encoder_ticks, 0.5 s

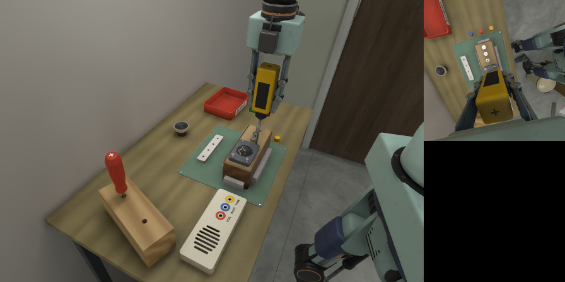R joints -10 10 -43 128 9 46 -114, 330 -177 220, -1 0 -100, -97 26 1, 41. Torso joints 438. Camera 345 359 525, 15 -76 -64, -98 -21 2
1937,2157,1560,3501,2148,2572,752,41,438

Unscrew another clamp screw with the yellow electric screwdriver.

1938,2164,1562,3507,2152,2560,749,28,437
